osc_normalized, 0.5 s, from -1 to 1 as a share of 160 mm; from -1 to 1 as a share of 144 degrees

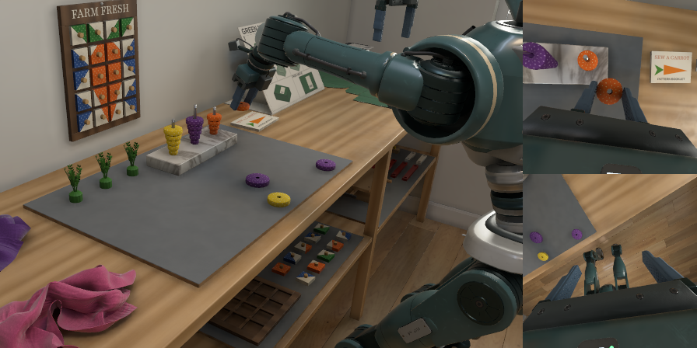R 396 -130 1143, 0 0 -100, 0 -100 0, 110. L 667 119 930, 42 6 -91, 15 -99 1, 45. Base. Camera -383 1031 1366, 66 -63 -42, -67 -74 6

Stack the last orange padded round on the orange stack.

[0.000, 0.000, 0.000, 0.000, 0.000, 0.000, -1.00, 0.230, 0.330, 0.088, 0.000, 0.000, 0.000, 0.37, 0.000, 0.000, 0.000]
